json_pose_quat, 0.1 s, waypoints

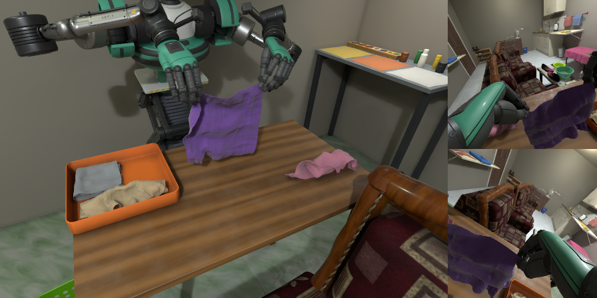R 562 -116 274, 17 12 -98, 99 0 17, 0, tips 15 42 123, 20 55 125, 4 55 125, -13 50 121, -27 52 110. L 559 85 270, 14 -49 -86, -99 0 -16, 0, tips 14 -41 126, 22 -50 126, 4 -50 126, -13 -47 122, -28 -49 109. Base. Camera 1140 -333 541, -73 38 -56, 46 89 1
{"right": {"position": [0.562, -0.116, 0.274], "rotation": [0.019, 0.700, 0.707, 0.102], "gripper": 0.000, "thumb": [0.015, 0.042, 0.123], "index": [0.020, 0.055, 0.125], "middle": [0.004, 0.055, 0.125], "ring": [-0.013, 0.050, 0.121], "little": [-0.027, 0.052, 0.110]}, "left": {"position": [0.559, 0.085, 0.270], "rotation": [0.123, 0.668, -0.696, 0.232], "gripper": 0.000, "thumb": [0.014, -0.041, 0.126], "index": [0.022, -0.050, 0.126], "middle": [0.004, -0.050, 0.126], "ring": [-0.013, -0.047, 0.122], "little": [-0.028, -0.049, 0.109]}, "base": [0.000, 0.000, 0.000]}

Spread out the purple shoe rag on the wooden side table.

{"right": {"position": [0.530, -0.119, 0.272], "rotation": [0.031, 0.693, 0.710, 0.124], "thumb": [0.017, 0.050, 0.120], "index": [0.020, 0.047, 0.122], "middle": [0.004, 0.054, 0.124], "ring": [-0.013, 0.052, 0.121]}, "left": {"position": [0.526, 0.084, 0.270], "rotation": [0.129, 0.673, -0.696, 0.216], "thumb": [0.016, -0.057, 0.121], "index": [0.021, -0.043, 0.123], "middle": [0.004, -0.046, 0.124], "ring": [-0.013, -0.048, 0.122], "little": [-0.028, -0.050, 0.109]}}
